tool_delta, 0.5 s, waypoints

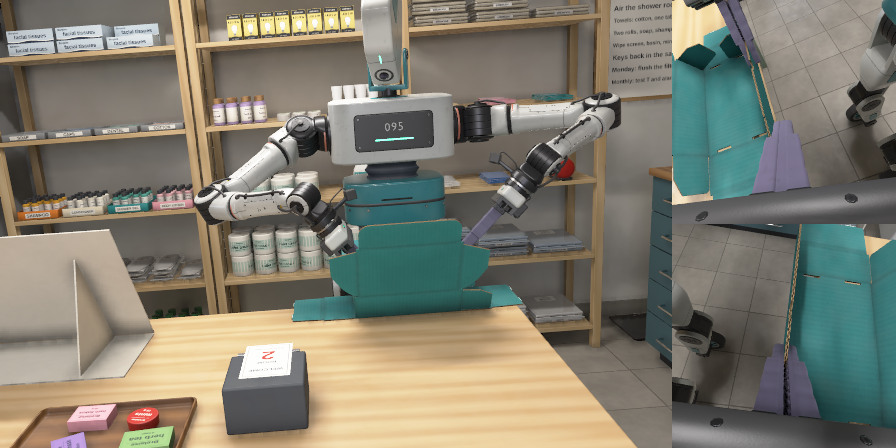R 68 462 1344, 62 79 1, 1 0 -100, 3. L 272 401 1373, -70 72 0, 16 15 98, 0. Base. Camera 497, -2 23 97, 100 7 0

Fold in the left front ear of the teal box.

R501500500500501500497 L471519505502515473528
